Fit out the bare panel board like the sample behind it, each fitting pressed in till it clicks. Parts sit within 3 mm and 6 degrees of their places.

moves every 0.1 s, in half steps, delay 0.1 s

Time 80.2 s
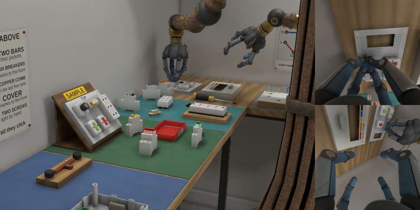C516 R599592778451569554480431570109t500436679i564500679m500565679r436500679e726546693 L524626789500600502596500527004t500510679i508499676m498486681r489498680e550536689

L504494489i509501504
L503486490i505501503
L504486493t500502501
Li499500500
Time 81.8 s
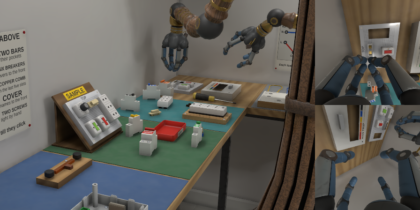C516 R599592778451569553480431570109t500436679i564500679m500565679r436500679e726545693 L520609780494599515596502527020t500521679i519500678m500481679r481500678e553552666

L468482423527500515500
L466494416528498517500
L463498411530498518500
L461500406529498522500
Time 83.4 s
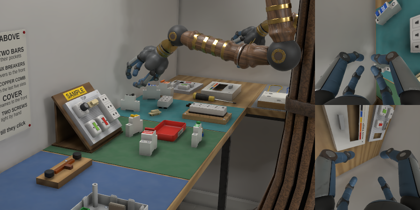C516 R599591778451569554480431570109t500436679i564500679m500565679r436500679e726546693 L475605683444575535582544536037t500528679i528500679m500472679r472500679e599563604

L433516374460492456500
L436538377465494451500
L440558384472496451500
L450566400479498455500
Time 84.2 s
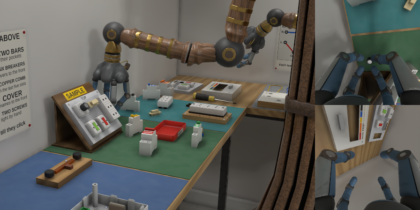C516 R599592778451569554479431570109t500436679i564500679m500565679r436500679e726545693 L454625639496600501596503528037t500528679i528500679m500472679r472500679e559564627

L496508492
hold
L503500499
hold
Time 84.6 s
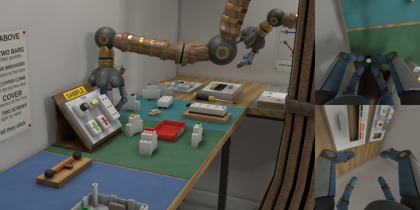C516 R599592778451569554480431570109t500436679i564500679m500565679r436500679e726545693 L454627638500600500596500529037t500528679i528500679m500472679r472500679e557563627

hold
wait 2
L502498501
L504498501
hold
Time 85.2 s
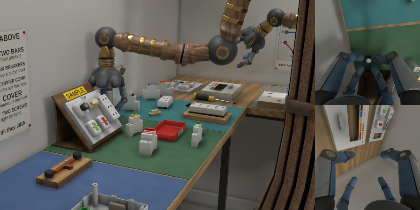C516 R599592778451569554480431570109t500436679i564500679m500565679r436500679e726546693 L454627638500600500596500529037t500528679i528500679m500472679r472500679e558563627

hold
hold
L503502499
L503504497
L504506495
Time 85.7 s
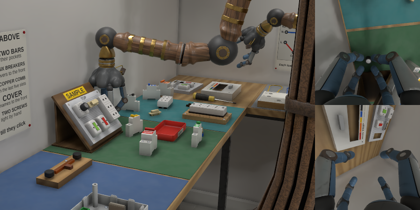C516 R599592778451569554480431570109t500436679i564500679m500565679r436500679e726546693 L454628638500600500596500529037t500528679i528500679m500472679r472500679e558563627

L504508495
L503510497
L503510497501502498500
L503510499t500498500i497500500m500503500r503499500
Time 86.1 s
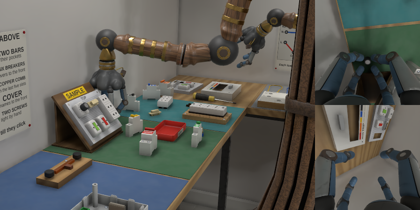C516 R599592778451569554480431570109t500436679i564500679m500565679r436500679e726545693 L455630637500600500596500529037t500528679i528500679m500472679r472501679e558563627

L501510498t500497499i496500499m500504499r504499499
L501508498502500501500t500494497i491500496m500509496r508499496
L501504498t500490496i486500494m500513494r513499494
Lt500491496i488500494m500512494r512499494
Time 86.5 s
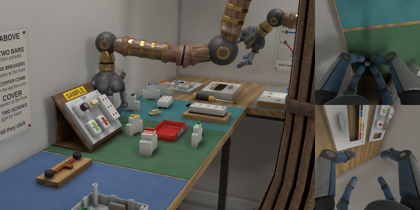C516 R599592778451569554479431570109t500436679i564500679m500565679r436500679e726546693 L455632637500600500596500529022t500522676i520500676m500480676r480500675e558563627

hold
Lt500498499i495500497m500505498r505500498
Li494500497
Lr506500497
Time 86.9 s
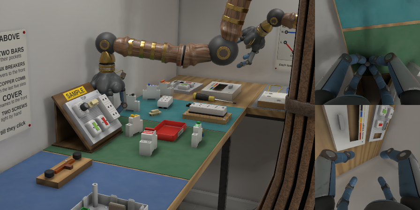C516 R599592778451569554480431570109t500436679i564500679m500565679r436500679e726546693 L455632637500600500596500529019t500520676i519500675m500481675r481500676e558563627

Lt500497498m500506497
hold
Lr507499497
Li493500497
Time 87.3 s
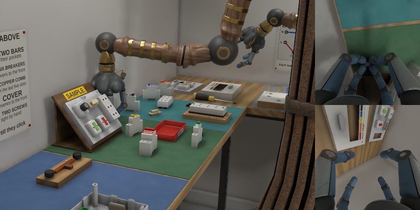C516 R599592778451569554480431570109t500436679i564500679m500565679r436500679e726546693 L455632637500600500596500529019t500520676i519500675m500481675r481501675e558563627

L503494499t500496498m500507496r508499496
L504480501499500502500i493500496
L507460511501500509500
L519436533505500523500
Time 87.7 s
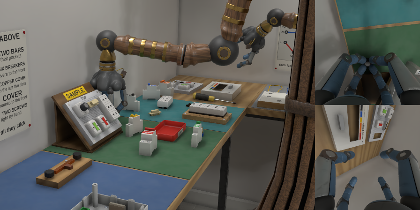C516 R599592778451569554479431570109t500436679i564500679m500565679r436500679e726546693 L455628638497600501596502529019t500520676i519500675m500481675r481500676e560564626

L536418560508500534500
L551412590516500543500
L562412614522502549500
L568418629532502552500
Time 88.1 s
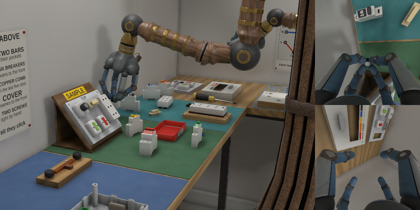C516 R599592778451569554480431570109t500436679i564500679m500565679r436500679e726545693 L464609657467594510591529530019t500520676i519500675m500481675r481500676e582566615

L571430638540504551500
L571456640545508542500
L571480640548510532500
L570494642545510518500
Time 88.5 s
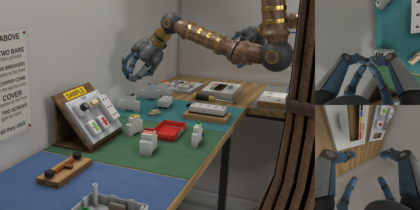C516 R599592778451569554480431570109t500436679i564500679m500565679r436500679e726546693 L478598688442572538581545539019t500520676i519500675m500481675r481500676e602562602

L568500641537512503500
L565500645521514486500
L563500644507512471500
L555498631493510464500i493499497
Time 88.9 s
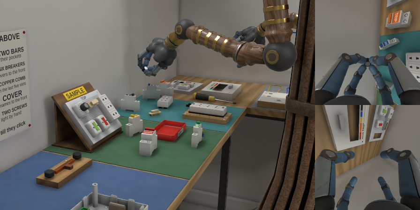C516 R599592778451569554480431570109t500436679i564500679m500565679r436500679e726546693 L493598720451569554587531539019t500520676i519500675m500481675r481500676e597564607

L548498614482508465500m501506497
L544496604476506465500
L540498597472504468500
L538500590470502469500m500506497
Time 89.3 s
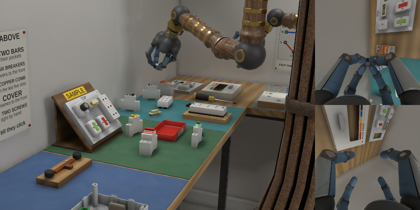C516 R599592778451569554480431570109t500436679i564500679m500565679r436500679e726546693 L503598743472586542594514532019t500520676i519500676m500481675r481500675e575566628

L537506587469502471500
L537522587468502475500i493500496
L536538585467502477500
L533550575469500480500
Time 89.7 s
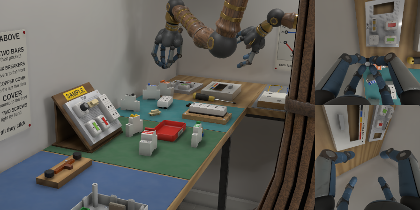C516 R599592778451569554480431570109t500436679i564500679m500565679r436500679e726545693 L512604762490598519596504529019t500520676i519500675m500481675r481500676e556558654

L529560566472500483500t500497499
L522558549478500489500
L514546530487502494500
L507532511495502496500r508499495
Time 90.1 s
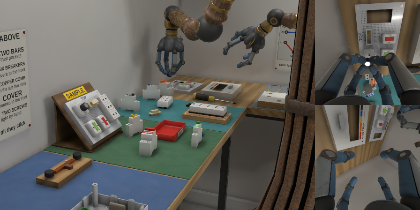C516 R599592778451569553480431570109t500436679i564500679m500565679r436500679e726545693 L517617773499600501596501529019t500520676i519500675m500481675r481500676e549547673

L502518501
L501508498503500499500
hold
hold
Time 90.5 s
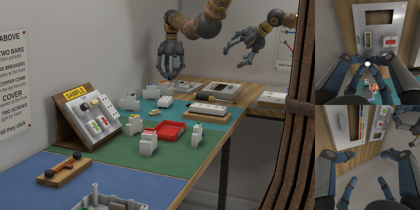C516 R599592778451569554480431570109t500436679i564500679m500565679r436500679e726545693 L518619774500600500596500529019t500520676i519500675m500481675r481500675e549547674

hold
Lt500496498
Lr508500496
hold
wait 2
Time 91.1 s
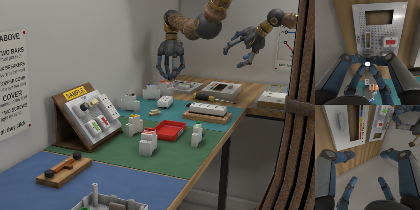C516 R599592778451569554480431570109t500436679i564500679m500565679r436500679e726545693 L518620774500600501596500529019t500520676i519500675m500481675r481501675e549547674

hold
L499498496
Li493499497r508499496
hold
L499498497
hold
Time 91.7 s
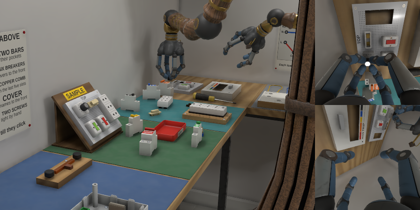C516 R599592778451569554480431570109t500436679i564500679m500565679r436500679e726545693 L518620774500600501596500529019t500520676i519500676m500481675r481500675e549547674

L499498496
L502500492
L504504489
hold
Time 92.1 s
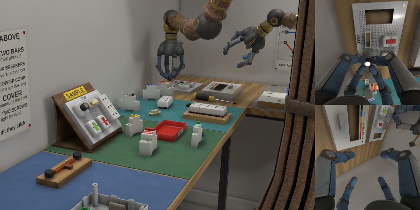C516 R599592778451569553480431570109t500436679i564500679m500565679r436500679e726545693 L518620773500600501596500529019t500520676i519500676m500481675r481500675e550548673

L500500494
hold
hold
L501498498
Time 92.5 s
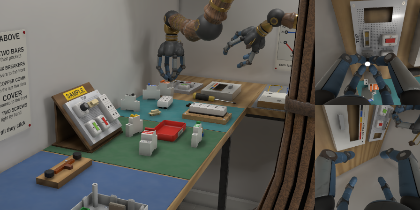C516 R599592778451569554480431570109t500436679i564500679m500565679r436500679e726545693 L518620772500600501596500529019t500520676i519500676m500481675r481500675e550548672

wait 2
Lt500495497i490500494m500509495r510499494
L501498496498498499500t500493496i488500493m500511494r513499493
L501500496i487500493m500512494
L499504497
L499508497
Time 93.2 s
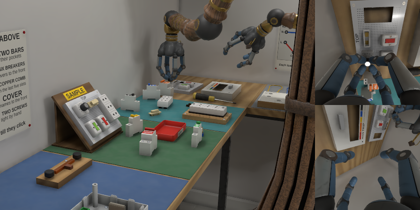C516 R599592778451569554480431570109t500436679i564500679m500565679r436500679e726545693 L518621772500600499596500530018t500519676i519500675m500482675r481500675e550548673

L501510496
L501510496
L501510496m500512493
hold
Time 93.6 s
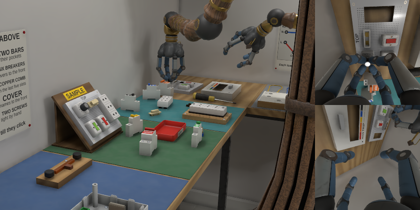C516 R599592778451569554480431570109t500436679i564500679m500565679r436500679e726545693 L518622772500600500596500530018t500519675i519500675m500482675r481500675e550547673

L501500498
hold
hold
L501500496
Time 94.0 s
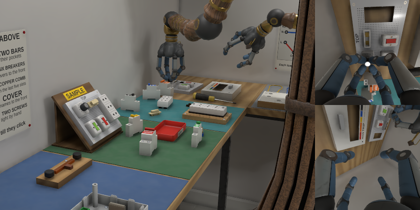C516 R599592778451569553480431570109t500436679i564500679m500565679r436500679e726545693 L518621772500600500596500529018t500519676i519500675m500482675r481500675e550547673

hold
hold
L501500496
L504496495503500499500
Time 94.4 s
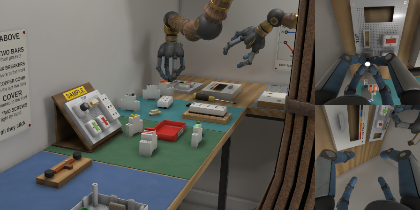C516 R599592778451569554480431570109t500436679i564500679m500565679r436500679e726545693 L518621772500600500596500529018t500519676i519500675m500482675r481500675e550548673

hold
L501502496
L499508497
L501510498
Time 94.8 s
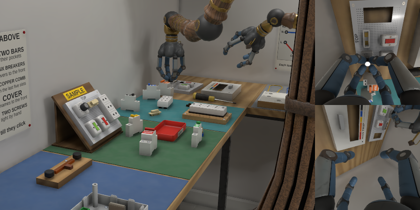C516 R599592778451569554480431570109t500436679i564500679m500565679r436500679e726545693 L518621772501600501596499529018t500519676i519500675m500482675r481500675e550548672

L501512496
hold
L499498497
hold
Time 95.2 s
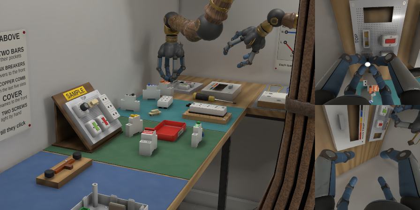C516 R599592778451569554480431570109t500436679i564500679m500565679r436500679e726545693 L518622772501600501596499529018t500519675i519500675m500482675r481500675e550548672

L501502498
hold
hold
hold
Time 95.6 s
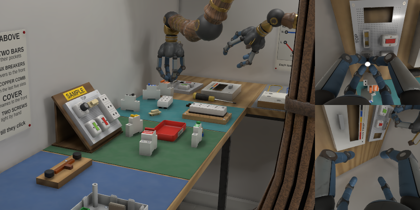C516 R599592778451569554480431570109t500436679i564500679m500565679r436500679e726545693 L518621772501600501596499529018t500519676i519500675m500482675r481500675e550548672

L501494496
L501490498
L501490503499500502500
L504494506
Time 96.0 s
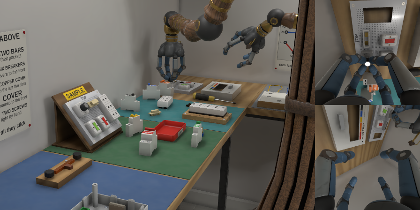C516 R599592778451569553480431570109t500436679i564500679m500565679r436500679e726545693 L518620772501600501596499530018t500520676i519500675m500482675r481500675e550548673

L505498504
hold
hold
hold
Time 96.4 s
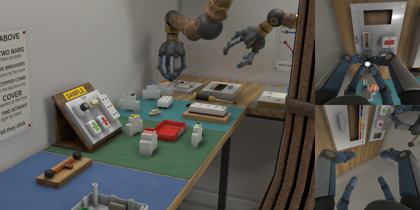C516 R599592778451569554480431570109t500436679i564500679m500565679r436500679e726545693 L519620773500600500596500529018t500520676i519500675m500482675r481500675e550547673

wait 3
Li488499493m501511494r513500492
L498500499
L498502499
L499506497
L499510497
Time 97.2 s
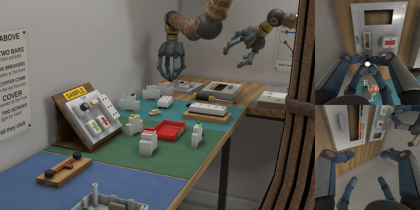C516 R599592778451569554480431570109t500436679i564500679m500565679r436500679e726545693 L519621773500600500596500529018t500520676i519500675m500482675r482500675e550547674

L499510497
L501506498
hold
hold
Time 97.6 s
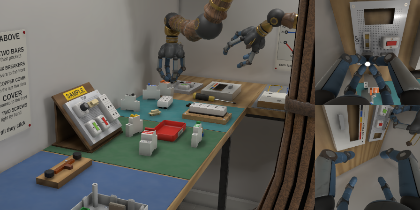C516 R599592778451569554480431570109t500436679i564500679m500565679r436500679e726545693 L519623774500600500596500529018t500520676i519500675m500482675r481500675e550547674

hold
L501504496t500486492i477500485m501522486r523499485
L501510496t500478486i467500476m501532477r533499476
L499518497t500478485i467500475m501532476r534499475
L499526497m500532476
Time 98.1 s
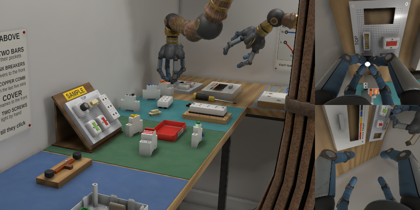C516 R599592778451569554480431570109t500436679i564500679m500565679r436500679e726545693 L519624774500600500596500529016t500519675i518500675m500483675r482500674e550547674

L499530496t500478485i467500476r533500476
L499534496
hold
Lt500483490i475500484m500525484r526500484
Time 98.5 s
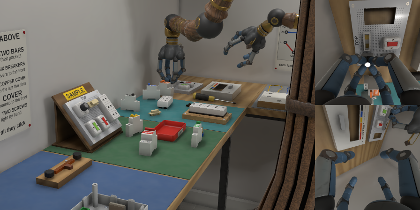C516 R599591778451569554480431570109t500436679i564500679m500565679r436500679e726545693 L519625774500600501596500529016t500518675i518500674m500483674r482500674e550546675

L499520496t500494497i491500495m500509495r509500495
L499508496t500501500i500500501m500500501r500500501
L501500496t500501500i501500500m500499500r499500500
L503492497
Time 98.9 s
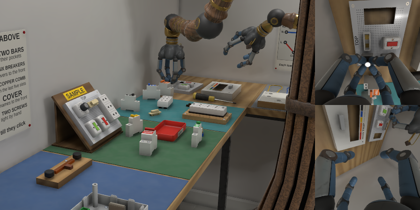C516 R599592778451569554480431570109t500436679i564500679m500565679r436500679e726546693 L519624774500600500596500529019t500520675i519500675m500481675r480500675e550547674

L504490495
L502490494
Lt500499499r502500499
Lm500502499
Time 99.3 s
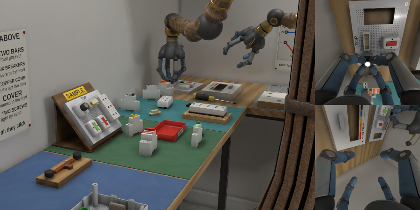C516 R599592778451569553480431570109t500436679i564500679m500565679r436500679e726545693 L519623773500600500596500529021t500521676i520500675m500480675r479500675e550548674

Li498500499
Li499500499m500501499
L501496498
L501482498
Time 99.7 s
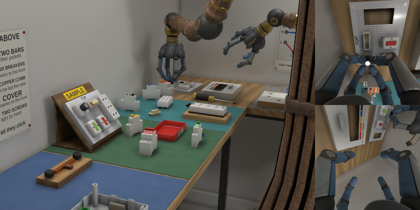C516 R599592778451569554480431570109t500436679i564500679m500565679r436500679e726545693 L519623773500600500596500529019t500520675i519500674m500481674r481500674e550547674

L499466496502500501500t500501500i501500501m500499501r499500500
L498450487510502503500t500504502i505500503m500495503r495500502
L496440472518502508500t500507503i508500504m500492504r493500503
L495448450525504512500t500507503i508500503m500492503r493500503
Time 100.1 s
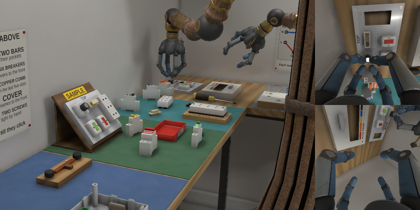C516 R599592778451569553480431570109t500436679i564500679m500565679r436500679e726545693 L518614772498600505596500529023t500522676i521500676m500479676r478500675e552552667

L492462432529506515500t500505502i506500502m500494502r495500503
L491472424530506518500r496500502
L490484421531506520500i502500501m500498501
L490496421531508522500t500501501
